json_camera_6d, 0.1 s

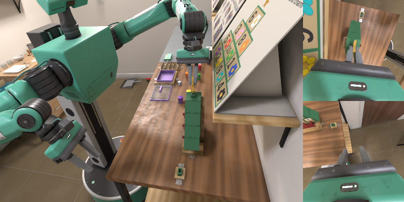R -179 181 563, 61 70 37, -24 61 -76, 40. L 158 -75 715, 9 92 38, -96 -3 29, 6. Base. Camera 697, -14 -79 -59
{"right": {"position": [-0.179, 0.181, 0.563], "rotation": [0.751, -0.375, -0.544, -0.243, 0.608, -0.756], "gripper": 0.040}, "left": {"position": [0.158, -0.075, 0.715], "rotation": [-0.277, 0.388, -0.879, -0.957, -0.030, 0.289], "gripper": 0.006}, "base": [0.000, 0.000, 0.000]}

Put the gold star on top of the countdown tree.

{"right": {"position": [-0.179, 0.181, 0.563], "rotation": [0.751, -0.375, -0.543, -0.244, 0.607, -0.756], "gripper": 0.040}, "left": {"position": [0.159, -0.073, 0.716], "rotation": [-0.279, 0.388, -0.878, -0.956, -0.032, 0.290], "gripper": 0.000}, "base": [0.000, 0.000, 0.000]}
